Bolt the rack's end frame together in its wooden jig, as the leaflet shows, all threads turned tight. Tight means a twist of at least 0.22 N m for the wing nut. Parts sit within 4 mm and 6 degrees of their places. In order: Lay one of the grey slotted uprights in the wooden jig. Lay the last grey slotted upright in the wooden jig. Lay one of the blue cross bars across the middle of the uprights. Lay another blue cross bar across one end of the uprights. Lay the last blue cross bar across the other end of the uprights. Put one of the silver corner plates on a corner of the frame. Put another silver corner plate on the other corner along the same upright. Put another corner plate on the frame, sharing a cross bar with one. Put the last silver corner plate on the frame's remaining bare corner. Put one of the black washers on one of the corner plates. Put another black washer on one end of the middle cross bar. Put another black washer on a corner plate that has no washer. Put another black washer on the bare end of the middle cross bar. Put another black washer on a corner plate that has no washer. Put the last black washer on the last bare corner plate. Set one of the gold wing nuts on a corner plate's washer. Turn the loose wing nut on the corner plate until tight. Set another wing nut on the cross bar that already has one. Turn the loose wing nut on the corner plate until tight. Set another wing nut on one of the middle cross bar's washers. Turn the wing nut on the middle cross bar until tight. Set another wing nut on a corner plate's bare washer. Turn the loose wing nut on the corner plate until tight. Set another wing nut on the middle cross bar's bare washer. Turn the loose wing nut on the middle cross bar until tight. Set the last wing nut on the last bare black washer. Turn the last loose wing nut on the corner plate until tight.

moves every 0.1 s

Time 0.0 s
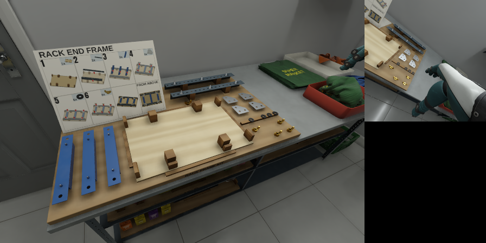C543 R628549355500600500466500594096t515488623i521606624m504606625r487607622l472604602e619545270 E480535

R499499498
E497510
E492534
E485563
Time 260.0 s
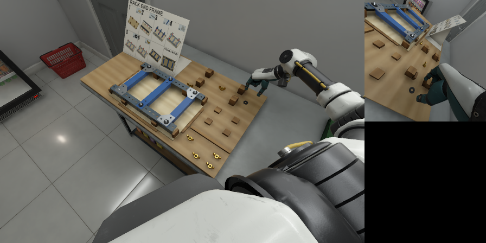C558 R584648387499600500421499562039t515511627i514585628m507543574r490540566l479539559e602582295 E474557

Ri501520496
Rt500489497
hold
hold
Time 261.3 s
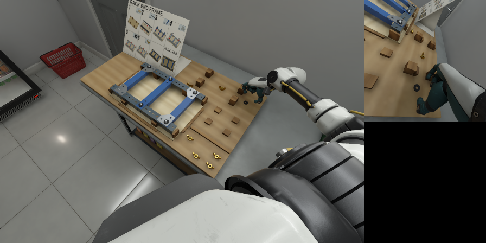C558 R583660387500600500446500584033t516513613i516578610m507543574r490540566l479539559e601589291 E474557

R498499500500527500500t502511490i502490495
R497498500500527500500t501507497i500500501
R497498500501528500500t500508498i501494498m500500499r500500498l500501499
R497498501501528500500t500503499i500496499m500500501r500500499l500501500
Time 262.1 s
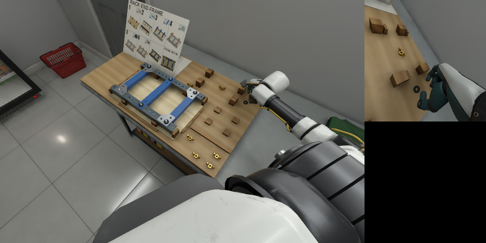C558 R583660387500600500510500599016t517524606i517569608m507543575r490540566l479539560e597599284 E474557

R499509500t500502500i500499500m499500500r500501500l501500500
R500513499i500502501r500500501
R500510500500500500500t500497501r500500501l500500501
R499504499
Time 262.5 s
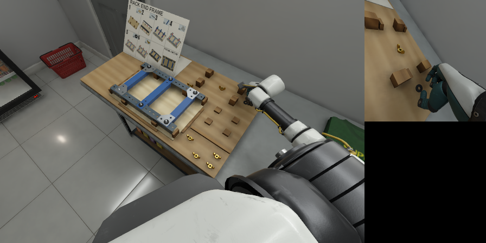C558 R583665387500600499514501599015t517526606i517568608m506543575r490540566l479539560e593604284 E474557

hold
R499498499
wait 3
R499498501
hold
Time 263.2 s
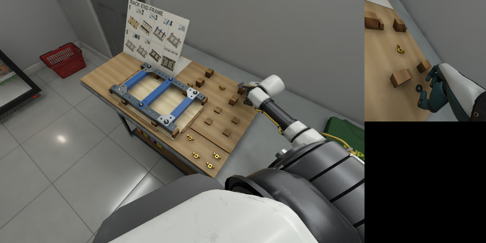C558 R583665388500600500514500599016t517525606i517569608m506543575r490540566l479539560e593604284 E474557

hold
hold
R499501499
R499505499
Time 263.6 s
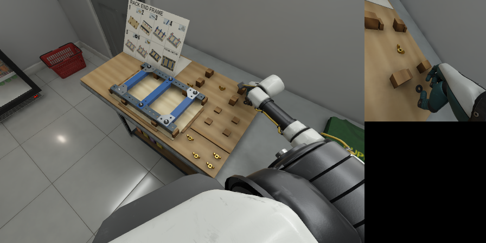C558 R583665388500600500514500599016t517525606i517569608m506543575r490540566l479539560e592605284 E474557

R499512499
R498516499
R499516499
R499513500
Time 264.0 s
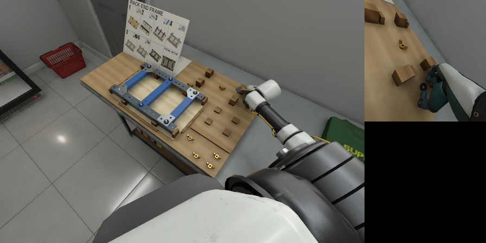C558 R583671388500600499514501599016t517525606i517569608m506543575r490540566l479539560e589608284 E474557

R499507500
hold
hold
Rt500505500i500495500
hold
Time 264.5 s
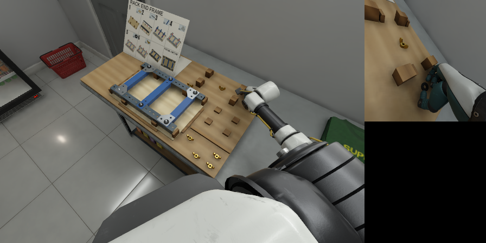C558 R583673388500600500514500599015t517525606i517568608m506543575r490540566l479539560e587610284 E474557

Ri500495500
Rt501502500i501495500
Ri501495500
Rt500498499i500499499m500501500l500500499
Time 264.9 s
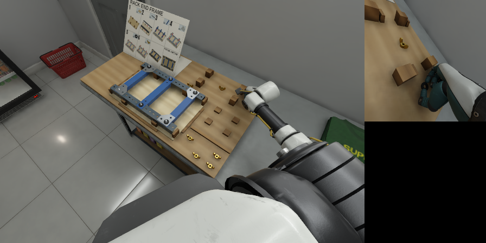C558 R583673388500600500514500599009t518529607i518563608m506543574r490540566l479539560e587610284 E474557

R500500499t500501498i500497498m501500498r500500497l500500497
Rt500502498i500498498m501500497l501500497
Rt500504499i500497499m500500497r500500497
Rm500500497r500500497l501501498
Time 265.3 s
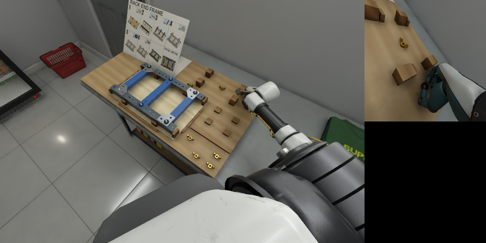C558 R583673388500600500514500599009t518529606i518563607m507543572r490540563l479539557e587610284 E474557

Rm500500497r500500497l500500498
R499500500i501496499m500500497r500500497l500500498
Rm500500497r500500497l500500498
hold
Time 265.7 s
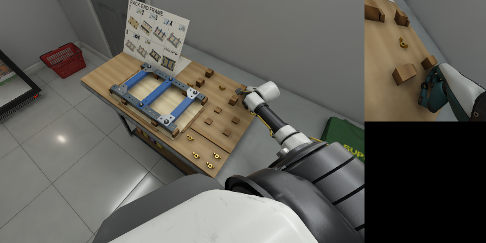C558 R583673388500600500514500599008t518530606i518563608m506543567r490540559l479540554e587610285 E474557

Rm500500497r500501498l500501498
hold
hold
R499495500t499504498i501494498m500501499r500501499l500501499
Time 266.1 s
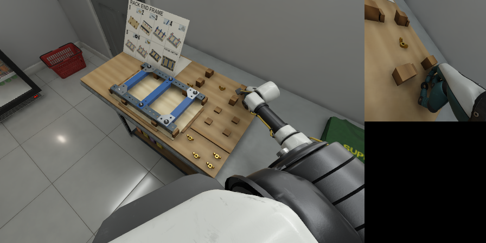C558 R583673388500600500514500599008t518530606i518563608m506543565r490541558l478541553e587610285 E474557

R499492499t499505497i501493497
R498488500t499506498i501492497m500501499r499501499l500501499
R498487499t500507497m500501499r499501499
R498484500
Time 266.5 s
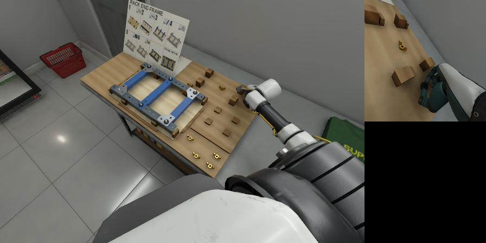C558 R582669388500600500514500599009t518530607i518563608m506545564r490542557l478542551e589608284 E474557

R499481499r500501499
R498472499
R494464498500499500500
R485461498500497500500
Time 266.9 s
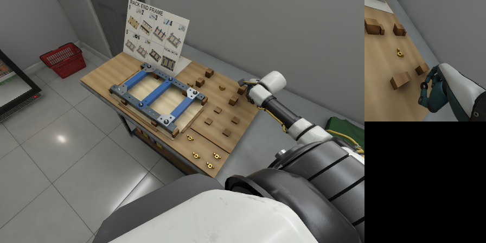C558 R581658387500600500513500599009t518530607i518563608m506545563r490543556l478542551e595601284 E474557

R478468496500495500500
R482480496
R491490498
hold
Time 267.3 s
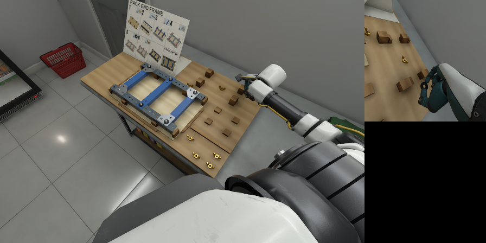C558 R576652386500600500509500600009t518530607i518563608m506545563r490543556l478542551e599597285 E474557

hold
hold
B501501503
B503503511
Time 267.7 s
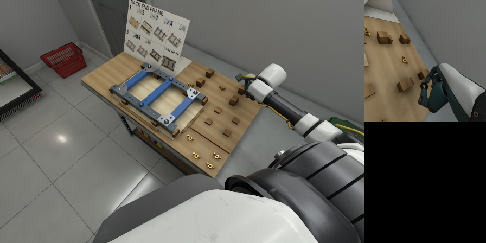C558 R576652387500600500509500600009t518530607i518563608m506545563r490543556l478542551e599597285 E474557

B505505523
B508508535
R498499501 B511512546
B514515557
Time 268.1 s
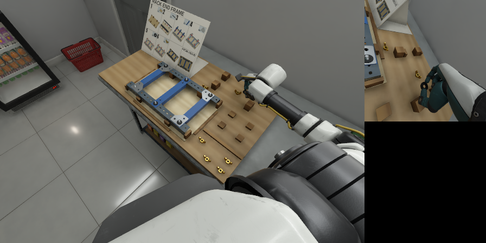C558 R575652387500600500509500600009t518530607i518563608m506545563r490543556l478542551e600597283 E474557

B515517566
B517518574
B517519577
B518520580
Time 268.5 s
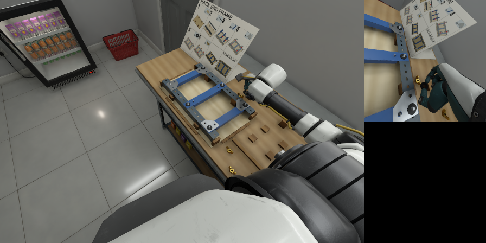C558 R576652386500600500509500600009t518530607i518563608m506545563r490543556l478542551e602597281 E474557

B518521581
Rt499506497i501491495m500500499 B519521581
B517520576
B516518572
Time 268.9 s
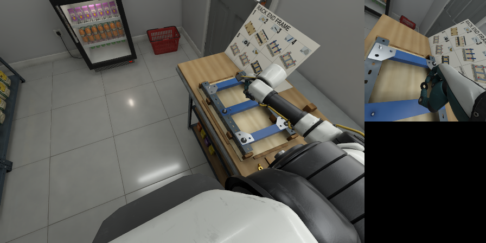C558 R576652386500600500509500600009t518530607i518563608m506545563r490543556l478542551e602597281 E474557

Rt499504498i501493497 B515516564
Rt499502499i501495498m500500501 B513514556
Rm500500502r500500501l501499501 B510512546
B508508534
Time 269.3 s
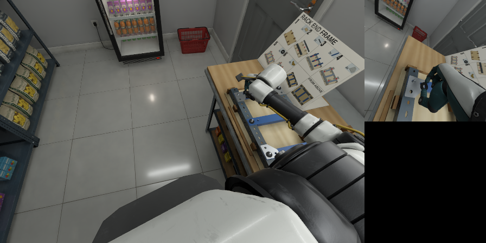C558 R576652386500600500509500600009t517530607i518562608m506545564r490543557l478541552e601597283 E474557

Rm500499502r500499502 B505505521
B502502509
hold
hold
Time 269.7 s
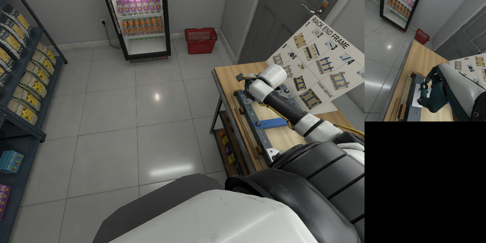C558 R576652387500600500509500600008t517530607i518562608m506544565r490542558l479541552e599596285 E474557

hold
hold
hold
hold
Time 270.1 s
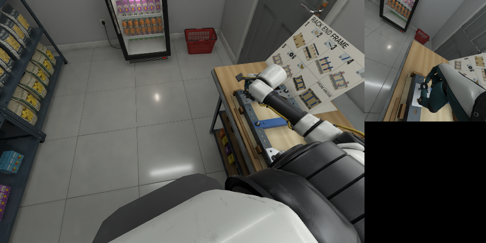C558 R576652387500600500509500600008t517530607i518562608m506544565r490542558l479541552e599597285 E474557

hold
hold
R500504498
R501509497
R501508497
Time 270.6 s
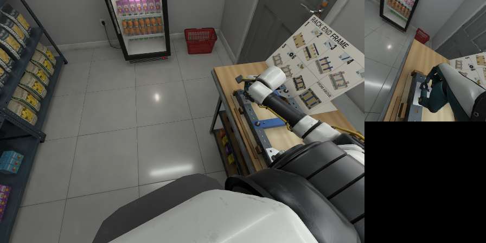C558 R576654386500600500509500600008t517530607i518562608m506544565r490542558l479541552e598598284 E474557

hold
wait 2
R499500499
R499501500
R499502500
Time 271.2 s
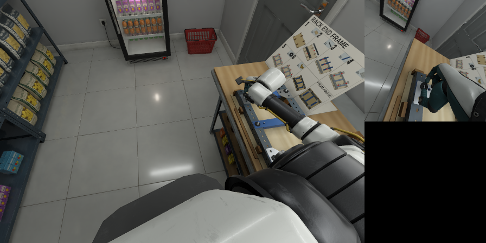C558 R577655386500600500509500600008t517530607i518562608m506544565r490542558l479541552e598599284 E474557

R499501500
R500501500
hold
R499500500
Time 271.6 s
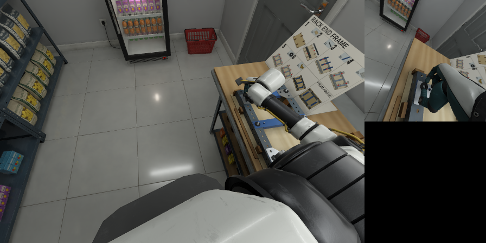C558 R577656386500600500509500600008t517530607i518562608m506544565r490542558l479541552e597599284 E474557

R499500500
R499500500
hold
hold
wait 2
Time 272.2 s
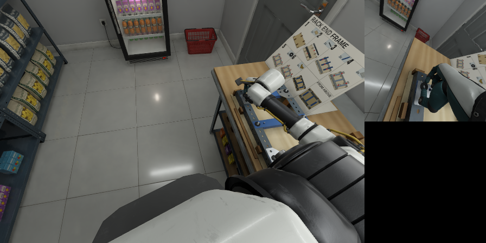C558 R577657386500600500509500600008t517530607i518562608m506544565r490542558l479541552e597600284 E474557

R498501499
R498503499
R499504499
R499503500
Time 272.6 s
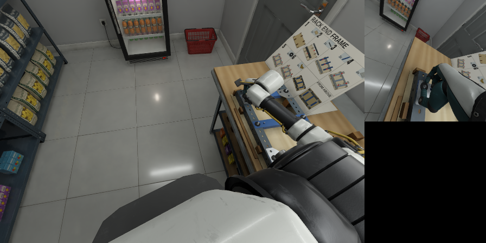C558 R577658386500600500509500600008t517530607i518562608m506544565r490542558l479541552e596601284 E474557

hold
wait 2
Ri500497498l500500501
Rt500501500i500499500l500500501
Rt500499500i500501500l500500499
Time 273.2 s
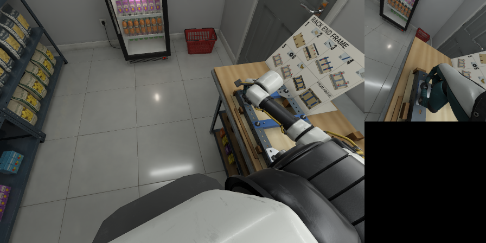C558 R577659386500600500509500600008t517530607i518562608m506544565r490542558l478541553e595602284 E474557

Rt500496500i500503500l500500499
Rt500494501i500506500
Rt500496500i499505500m500500504r500499503l501499503
Rt500499499m500500506r500498503l500499503
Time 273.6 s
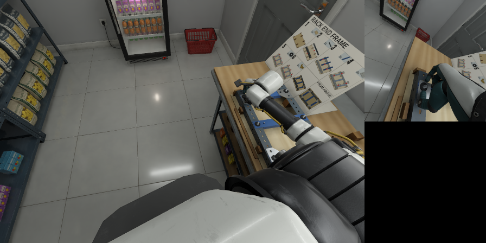C558 R577659386500600500509500600016t517525608i517568608m506544566r490541559l478541553e595602284 E474557

Rm500500506r500498504
Rm500500505r500499503l500500502
hold
Rr500500502l500500502
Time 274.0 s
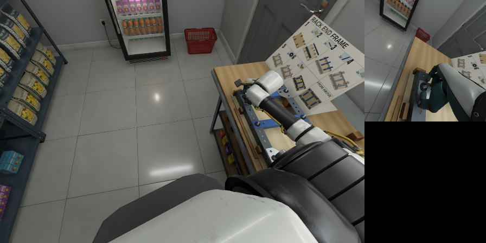C558 R577659386500600500509500600016t517525606i517568608m506544574r490540564l478540557e595602284 E474557

Rr500500502
Rl500500502
Rr500501501
R499493499
R499483499
R500475499
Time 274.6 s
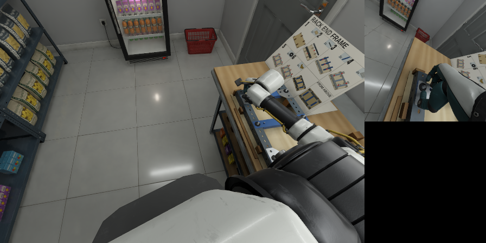C558 R577657386500600500509500600016t517525606i517568608m506544574r490540566l478540559e597600284 E474557

R499473499l501499501
R499478499
R498487500
R499495500
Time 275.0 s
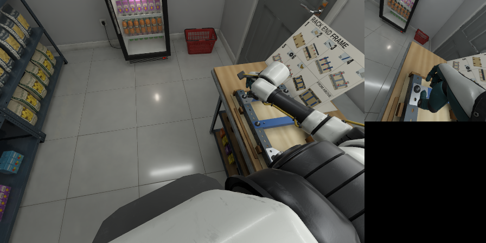C558 R577648386500600500509500600016t517525606i517568608m506544574r490540566l479539559e602592285 E474557

hold
hold
hold
Rt500498504i500504505m500500504
Rt501489513i501515514m499505523
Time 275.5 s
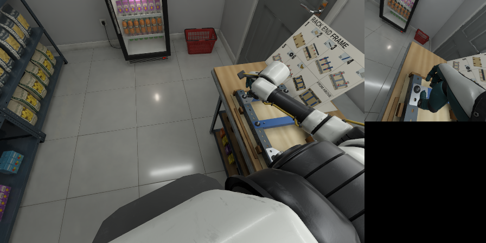C558 R577648386500600500509500600019t517524609i517572612m506543577r490540566l479539560e602592285 E474557

Rt500476517i502528516m498528544
Rt499468511i506527509m497551543
Ri506519501m501554525
Rt498488499m503533506
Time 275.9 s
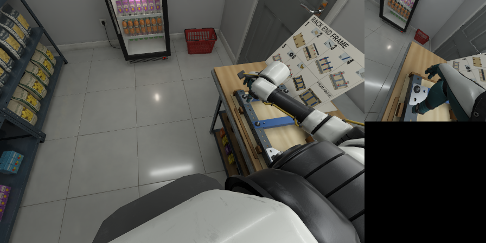C558 R577648386500600500509500600094t517491624i523603625m505597626r490540566l479539560e602592285 E474557

Rt498495499i502504499m502516500
hold
hold
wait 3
R495497493500503500500t500511502i500492502m500494500
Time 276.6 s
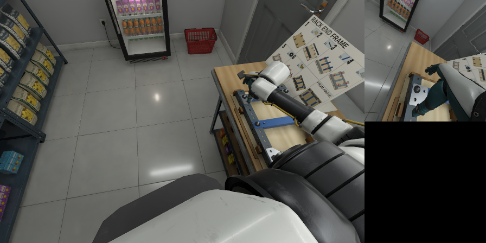C558 R577648386500600500509500600096t515488623i524606624m506606625r490540566l479539560e602592285 E474557

R491495484500506500500t500517502i500483502m500488500
R483495470500512500500t500515501i500485501m500488500
R477497459500517500500t500510500i500489500m500488500
R473499452500520500500t500509500i500490500m500488500
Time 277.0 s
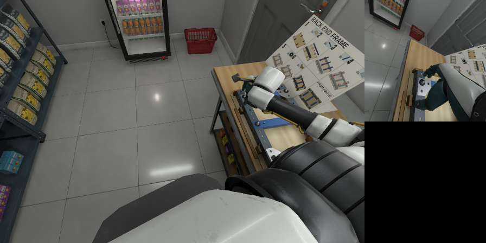C558 R571647376500600500524500597070t515505625i524588626m506592625r490540566l479539560e606589281 E474557

R474499453500520500500t500513500i500489500m500488500
R478499463499516500500i500489500m500488500
R485499475499511499500t500509500i500488500m500488500
R492499488t500509500i500487500m500488500
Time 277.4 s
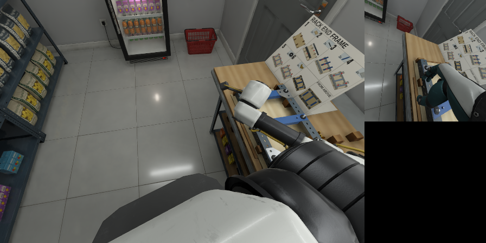C558 R564647363500600501543499590045t515517625i524576626m506578625r490540566l479539560e600601273 E474557

Rt500510500i500494500m500488500
Rt500504500i500495500m500495500
Rt500505500m500496500
Rt501507498i499495499m500497499
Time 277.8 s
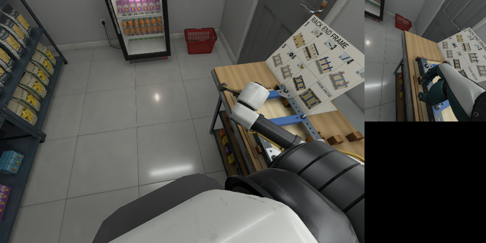C558 R563647360500600500545500589025t515526625i524565626m506566626r490540566l479539560e599603272 E474557

Rt500502499i500499499m500499499
Rt500501500m501500500
R497499500
R497500501
